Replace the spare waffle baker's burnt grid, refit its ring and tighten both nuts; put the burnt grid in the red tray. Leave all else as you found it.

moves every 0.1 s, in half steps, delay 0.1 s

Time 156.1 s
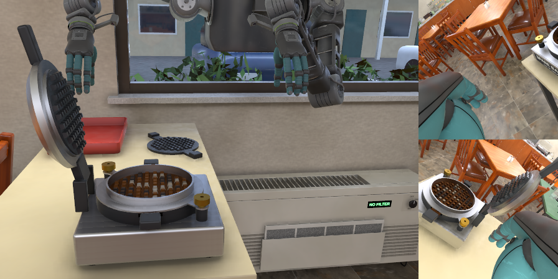C517 R428540490500600501514501401096t515488623i521606624m504606625r487607622e424430579 L551537489499600500486500599096t515512623i521394624m504394625r487393622e599551555

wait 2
Li501500500r500511501
Li502500500m501500500r500542494
Lm502500500r502564467
Li502500500r503552448
Lr503525455
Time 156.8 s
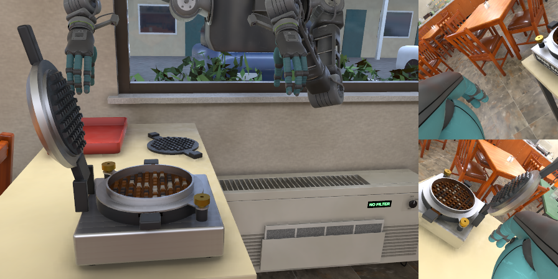C517 R428540490500600501514501401096t515488623i521606624m504606625r487607622e424430579 L551537489499600500486500599096t515512623i523395624m505394625r488435615e599551555

Lr501503475
Lr500500492
Lr500500496
hold
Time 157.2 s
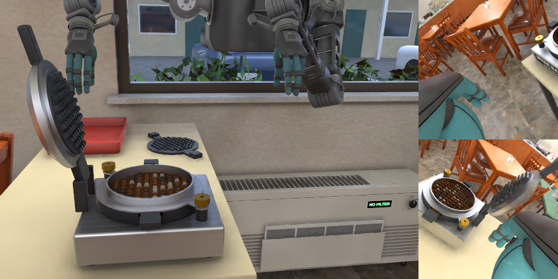C517 R428540490500600501514501401096t515488623i521606624m504606625r487607622e424430579 L551537489499600500486500599096t515512623i524395624m506394625r490460567e599551555

Ri501500500r500489501
Ri502500500m501500500r500458494
Rm502500500r502436467
Rm502500500r503448447
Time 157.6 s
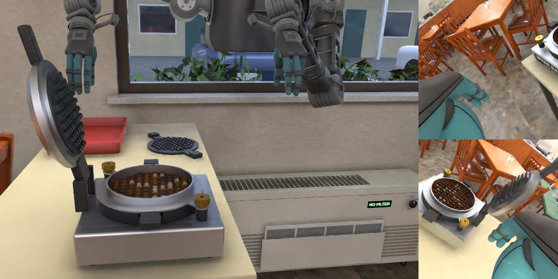C517 R428540490500600501514501401096t515488623i523605624m505606625r488565615e424430579 L551537489499600500486500599096t515512623i524395624m506394625r490460566e599551555

Ri501500500r502476456
Rr501496478
Rr500499493
Rr500500495
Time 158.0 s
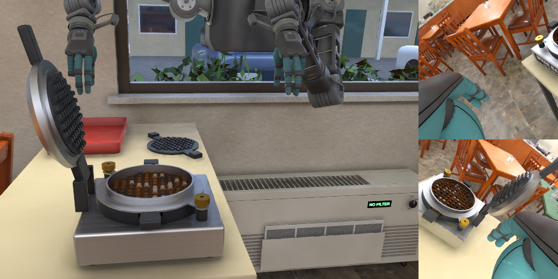C517 R428540490500600501514501401096t515488623i524605624m506606625r490540570e424430579 L551537489499600500486500599096t515512623i524395624m506394625r490460566e599551555

hold
L499496494498504500500e508494491
L499490485496508499500e522486480
L500486478496510497500e535476466
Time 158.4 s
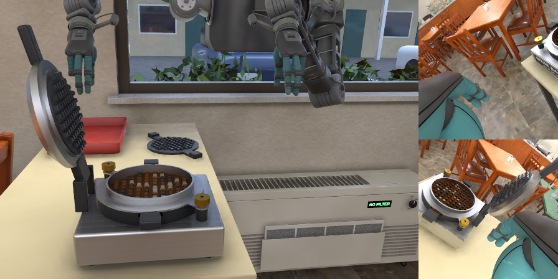C517 R427540490500600501514501401096t515488623i524605624m506606625r490540567e424430579 L550536488500600498489501599096t515512623i524395624m506394625r490460566e601550553

L502480472495514497500e548466457
L505474466495516497500e559454451
L511470464496516497500e568442446
L520464461498516498500e572430447
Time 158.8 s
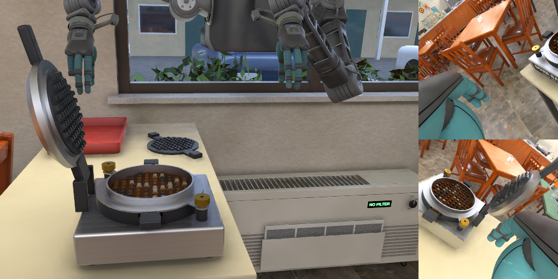C517 R427540490500600501514501401096t515488623i524605624m506606625r490540567e424430579 L551531481502600495500505600096t515512623i524395624m506394625r490460566e613541543

L528460461500514498500e575422452
L534454464502510498500e576414458
L539452469504506501500e572414468
L540450473504504503500e566418477
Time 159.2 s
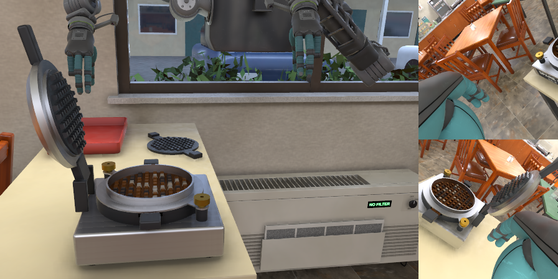C517 R428540490500600501514501401096t515488623i524605624m506606625r490540567e424430579 L557524474504600496508504600096t515512623i524395624m506394625r490460566e625528536

L539452479505502505500e558424485
L536456485505500505500e548438493
L529464489503498505500e537450497
L520476494e525464499
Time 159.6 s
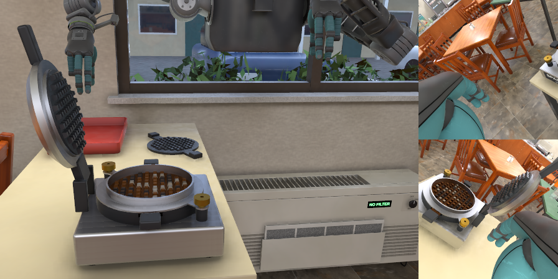C517 R428540490500600501514501401096t515488623i524605624m506606625r490540567e424430579 L565514470501600499508501600096t515512623i524395624m506394625r490460566e637512532

L509486498502500502500e512482500
hold
hold
hold
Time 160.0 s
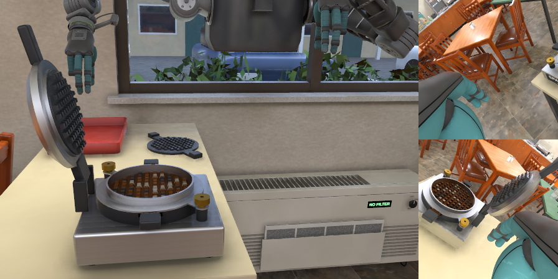C517 R427540490500600501514501401096t515488623i524605624m506606625r490540567e424430579 L567512470499600500508500600096t515512623i524395624m506394625r490460566e640507532

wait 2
R502498498498500500500
R503496495495502497500
R506492489491504494500
R509486484487504491500
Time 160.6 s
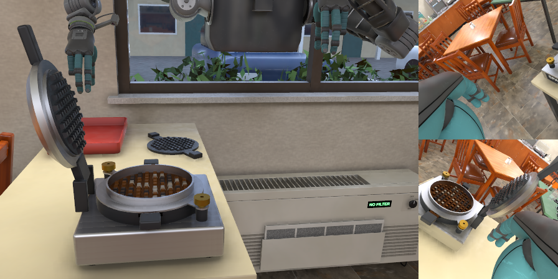C517 R428539488502600497513497401096t515488623i524605624m506606625r490540567e422431580 L567512470500600500508500600096t515512623i524395624m506394625r490460566e640507532

R512482480484506491500
R515478476480508488500
R516474471478510485500
R515472464475514481500
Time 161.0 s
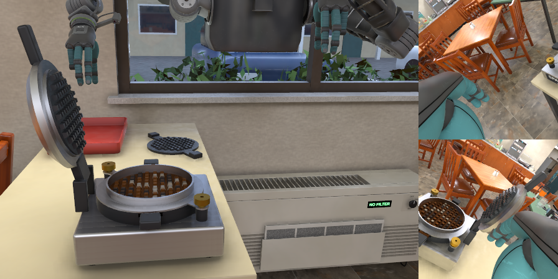C517 R432534483510598483507483402096t515488623i524605624m506606625r490540567e418436585 L567512470500600500508500600096t515512623i524395624m506394625r490460566e640507532

R512472460472518478500
R513474458470522476500e463562523
R511474455472524476500e462570519
R513474454475526474500e463574511
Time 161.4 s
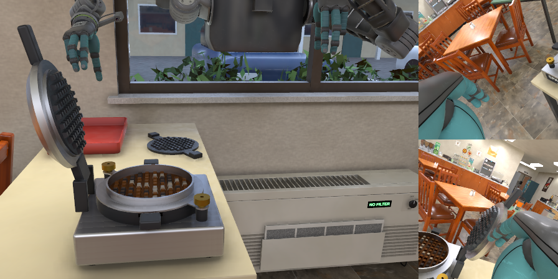C517 R435528473522590461487463408096t515488623i524605624m506606625r490540567e411448589 L567512470500600500508500600096t515512623i524395624m506394625r490460566e640507532

R516476452477526473500e465578501
R522478453481526474500e469582492
R529480455485524473500e473582482
R539484457489522473500e480580469
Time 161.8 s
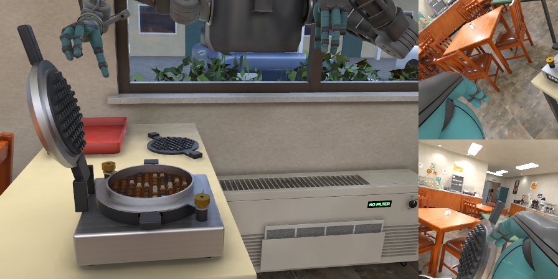C517 R440523462530578445462456418096t515488623i524605624m506606625r490540567e404464588 L567512470500600500508500600096t515512623i524395624m506394625r490460566e640507532

R549488457495520474500e484578460
R555492460502518480500e490572449
R560496465509514485500e495562442
R569502473516510491500e501552433
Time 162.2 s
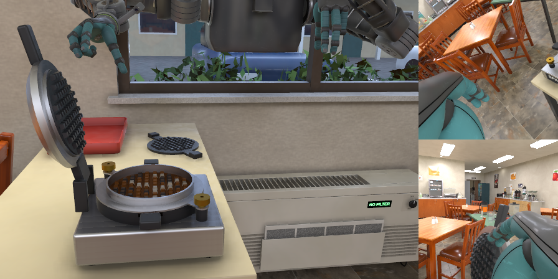C517 R449521455533573440447462424096t515488623i524605624m506606625r490540567e402476581 L567511470500600500508500600096t515512623i524395624m506394625r490460566e640507532

R577504481521506496500e508542428
R584502490524500503500
R588500499527496506500e519522424 Le500502500
R590496510529492510500e521512425
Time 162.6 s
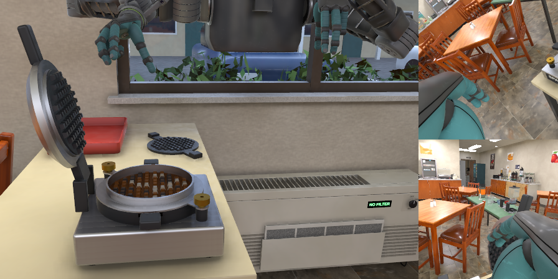C517 R466522452533581451444475421096t515488623i524605624m506606625r490540567e404486566 L567512470500600500508500600096t515512623i524395624m506394625r490460566e640507532

R588490518528486514500e527498426 Le502500500
R582492527529484518500e526488430
R571486531527482520500e529482438 Le502500500
R564486535524482521500e529476445 Le502500500
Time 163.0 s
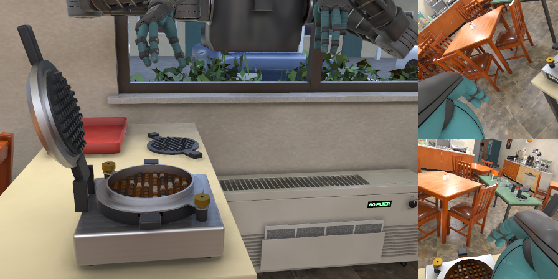C517 R483520457527592472454487412096t515488623i524605624m506606625r490540567e409486551 L567511470500600500508500600096t515512623i524395624m506394625r490460566e640507532

R554484537522482523500e528474453
R545482538520484522500e527470458
R536484536518486522500e526470464
R526486532516486520500
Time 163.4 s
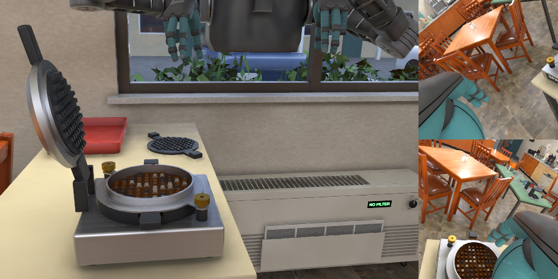C517 R494517466512599491468495405096t515488623i524605624m506606625r490540567e416479538 L567512470500600500508500600096t515512623i524395624m506394625r490460566e640507532

R519488526513488517500
R514490521509492514500
R511492516508494510500e511484488
R506496509505496505500e505486495
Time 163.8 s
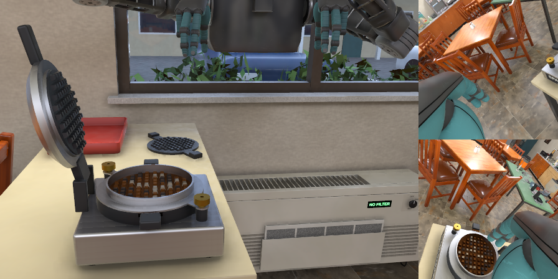C517 R497515472501600500475500403096t515488623i524605624m506606625r490540567e420476534 L567512470500600500508500600096t515512623i524395624m506394625r490460566e640507532

R501498504502498502500
hold
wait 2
R500502500 L500502500
R500508500e500508500 L500508500e500512500
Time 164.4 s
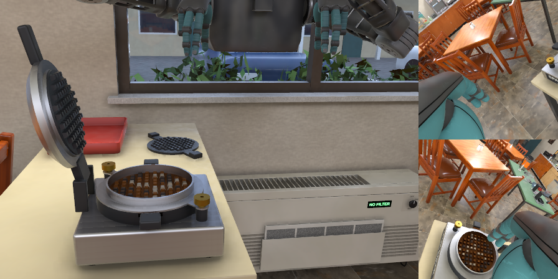C517 R497514472500600500476500403096t515488623i524605624m506606625r490540567e420475534 L567512470500600500508500600096t515512623i524395624m506394625r490460566e641507532

R500520500e500520500 L500520500e500524500
R500534500e500534498 L500534500e500534500
R500544500e500540498 L500544500e502540502
R500548500e500540500 L500548500e504542503
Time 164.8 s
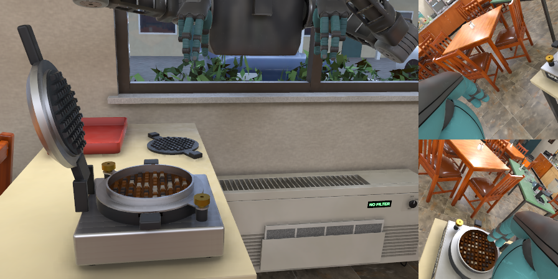C517 R497520472500600500476500403096t515488623i524605624m506606625r490540567e420481534 L567517470500600500508500600096t515512623i524395624m506394625r490460566e641513532

R500546500e500540500 L500546500e502544502
R500538500e500538500 L500538500e500540500
R500538500e500538500 L500536500e500538500
R500536500e500538500 L500536500e500538500
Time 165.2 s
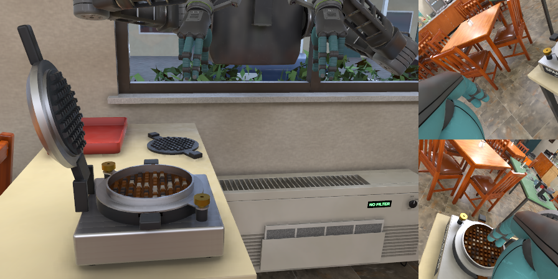C517 R498528472500600500476500403096t515488623i524605624m506606625r490540567e420487534 L567526470500600500508500600096t515512623i524395624m506394625r490460566e641520532

R500536500e500538498 L500538500e500538500
R500536500e500536500 L500536500e500536500
R500536500e500536500 L500536500e502536500
R500536500e500536500 L500534500e500536498
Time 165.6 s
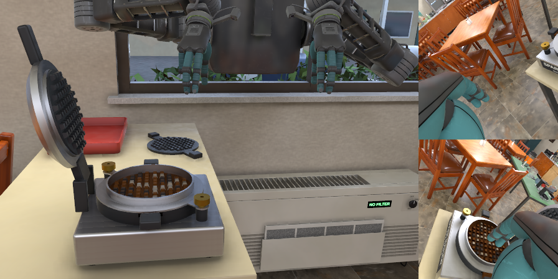C517 R497537472500600500476500403096t515488623i524605624m506606625r490540567e420497534 L567534470500600500508500600096t515512623i524395624m506394625r490460566e641530532

R500540500e500540500 L500540500e500540500
R500538500e500540498 L500540500e500540500
R500538500e500538498 L500538500e500538500
R500536500e500536500 L500534500e500536500
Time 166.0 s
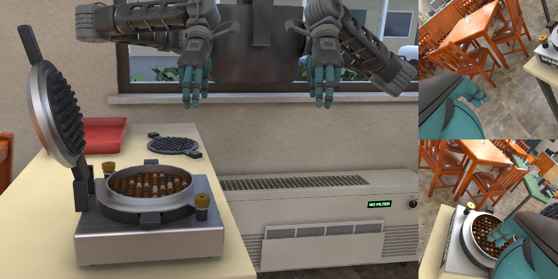C517 R498545472500600500476500403096t515488623i524605624m506606625r490540567e420506534 L567543470500600500508500600096t515512623i524395624m506394625r490460566e641538532

R500534500e500536500 L500534500e500534500
R500532500e500534500 L500534500e500534500
R500534500e500534500 L500532500e500534500
R500532500e502532500 L500530500e500532498
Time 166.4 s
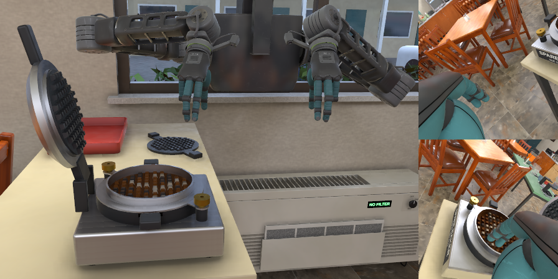C517 R497553472500600500476500403096t515488623i524605624m506606625r490540567e420513534 L567550470500600500508500600096t515512623i524395624m506394625r490460566e641545532

R500524500e502532500 L500524500e499530496
R500512500e504518499 L500514500
Re500506500
hold
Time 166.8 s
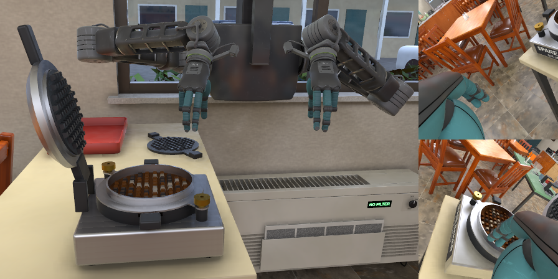C517 R498557472500600500476500403096t515488623i524605624m506606625r490540567e420517534 L567554470500600500508500600096t515512623i524395624m506394625r490460566e640549532

hold
R500502500
hold
B500499496
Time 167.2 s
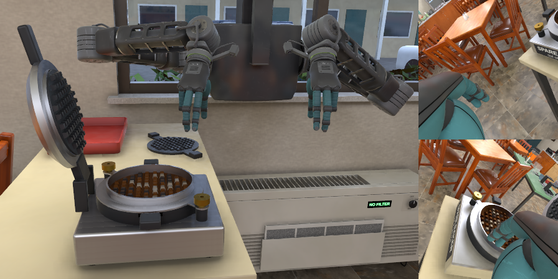C517 R497557472500600500476500403096t515488623i524605624m506606625r490540567e420517534 L567554470500600500508500600096t515512623i524395624m506394625r490460566e640549532

B500497485
B500494471
B500492458
B500489447
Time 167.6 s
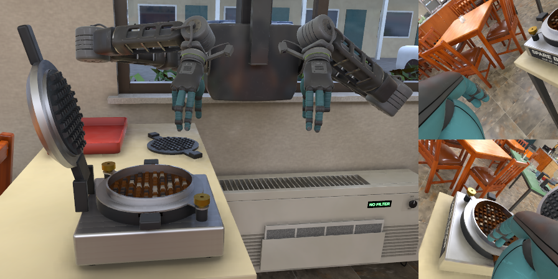C517 R491557474500600500472500404096t515488623i524605624m506606625r490540567e416517539 L560554469500600500512500599096t515512623i524395624m506394625r490460566e636549528

B501487437
B502486430
B503485425
B503485423
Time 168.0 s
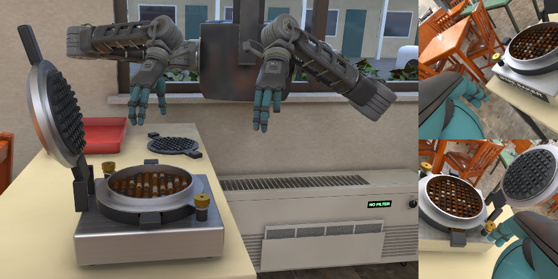C517 R464557484500600500455500411096t515488623i524605624m506606625r490540567e401517562 L531554467500600500530500596096t515512623i524395624m506394625r490460566e616549511

B504485424
B505486427
B505487432
B505489440
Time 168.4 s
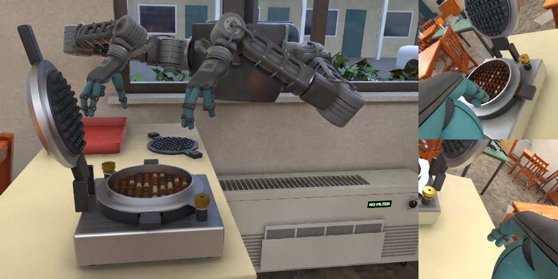C517 R429557505500600500435500424096t515488623i524605624m506606625r490540567e388517599 L490554472500600500552500585096t515512623i524395624m506394625r490460566e580549492

B505492451
B504494463
B502496476
B501498489
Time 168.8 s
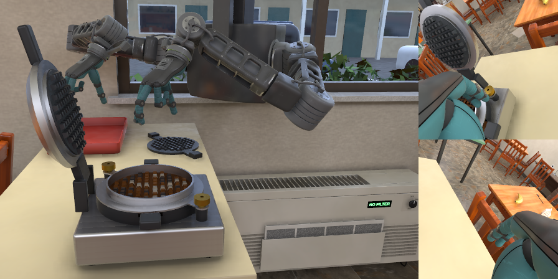C517 R413557519500600500425500434096t515488623i524605624m506606625r490540567e385517615 L469554478500600500563500577096t515512623i524395624m506394625r490460566e564549486

hold
hold
hold
hold
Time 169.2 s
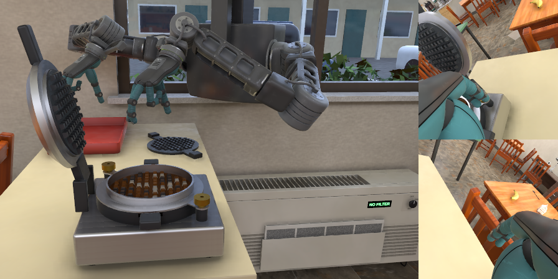C517 R413557520500600500424500435096t515488623i524605624m506606625r490540567e385517616 L468554478500600500564500577096t515512623i524395624m506394625r490460566e564549486

hold
hold
R518500471500506500500t500504501i500494501m500495500 L514502470500506500500t500496501i500506501m500505500
R539502440500512500500t500512501i500485501m500488500 L526504442500514500500t500488501i500515501m500512500
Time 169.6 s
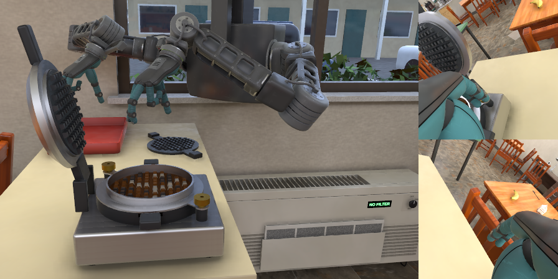C517 R412557520500600500424500435096t515488623i524605624m506606625r490540567e385517616 L468554478500600500564500577096t515512623i524395624m506394625r490460566e564549486

R554502413500518500500t500511501i500486501m500488500 L538504414500520500500t500489501i500514501m500512500
R560502404500520500500t500513500i500489500m500488500e537480375 L544502405500522500500t500487500i500511500m500512500
R561500402500520500500t500512500i500489500m500488500e552480372 L546504403500522500500t500488500i500511500m500512500
R560500404500520500500t500513500i500489500m500488500e561484380 L546502405500520500500t500487500i500511500m500512500
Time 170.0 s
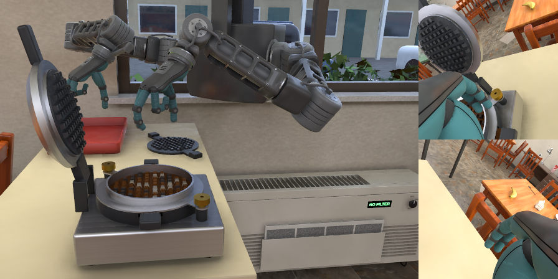C517 R422557504501600500417501444076t515500624i524590626m506593625r490540567e390514593 L474555462500600501573500568076t515500624i524410626m506407625r490460566e573550485

R562500404500520500500t500513500i500489500m500488500e570490388 L546502403500520500500t500487500i500511500m500512500
R562498402498520502500t500511500i500495500m500489500e579494393 L546502403498520502500t500499500i500500499m500504500
R562496402498520502500t500503500i500495500m500495500e587496401 L548500404498518502500t501484498i499508499m500507498r500500498
R562494404500520500500t500502500m500496500e596498409 L548498406500518500500t500498500i500504500m500505500r500500499
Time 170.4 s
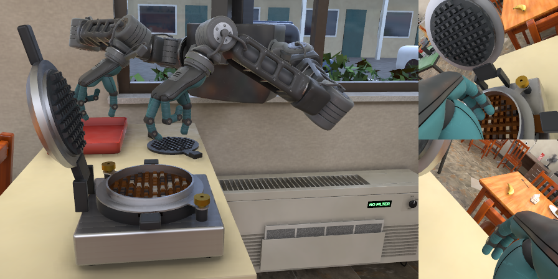C517 R435557483500600500410501457047t515515624i524578626m506579625r490540567e405511569 L484556442500600501583500556050t515486624i524422625m506420625r490460566e579548485

R562494404500518500500t500503499i500497499m500497499r500500499e607500415 L548498406500516500500t500496500
R560494404498518502500t501522496i499489498m500488497r500500497 L547498407498516500500t500489498i500506499m500506499
R554494415498516502500t500506499i500496499m500497499r500500499 L543500419498514500500t503465489i498517496m500516495r500499498
R548494426498514500500t501519496i499490499m500491498r500500498 L537502428498512500500t500491499i500504499m500505499r499500500
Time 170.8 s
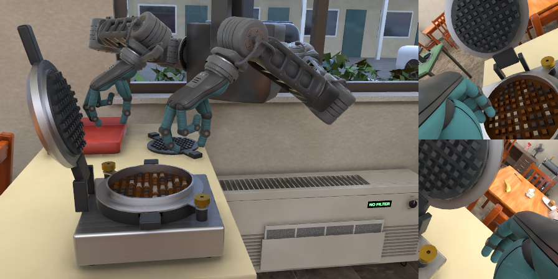C517 R450556461500600501404500472027t516527623i523570624m506569624r490540565e434512547 L495555419500600500590500544032t515476623i523429625m506427624r490460565e577542484

R536502434498514500500t499489502i501506501m500506502r500500502 L531510437498510500500t499512502i501494501m500495502r500500501
R518528442498512502500 L524530450500508500500t498523506
R498550457498508502500 L519550467500506500500
R484550476 L509552485
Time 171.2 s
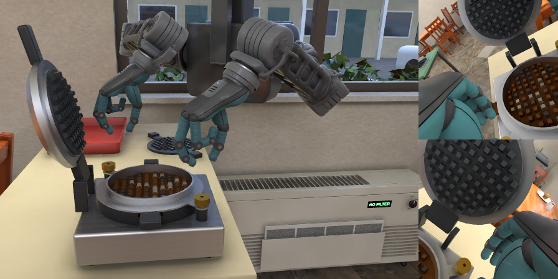C517 R456559448500600500402500481036t515522624i524573625m506573625r490540566e457517540 L501559407500600501593500538036t515478624i524427625m506426625r490460566e573540483

R481538492 L501538496
R486520497 L498520500
R494506499500500500500
hold
